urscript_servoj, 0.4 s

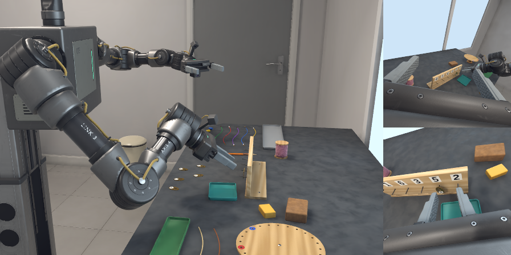R joints 38 13 -45 112 -72 -89 -60, 574 -73 99, 80 6 -59, 2 -100 -7, 37. L joints 17 78 -17 116 -15 25 -104, 522 333 327, 55 -83 -7, -83 -56 -2, 110. Torso joints 777. Camera 461 -1161 515, 0 96 -27, 100 0 0
servoj([0.6653, 0.2264, -0.7795, 1.9619, -1.2505, -1.5605, -1.0437]) # right
rq_move(169) # right
servoj([0.2920, 1.3657, -0.2903, 2.0222, -0.2557, 0.4400, -1.8137]) # left
rq_move(0) # left
set_torso([0.777])

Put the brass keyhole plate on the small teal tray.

servoj([0.7772, 0.1265, -1.0530, 1.7337, -1.1183, -1.7436, -0.8662]) # right
servoj([0.2889, 1.3665, -0.2899, 2.0232, -0.2530, 0.4405, -1.8147]) # left
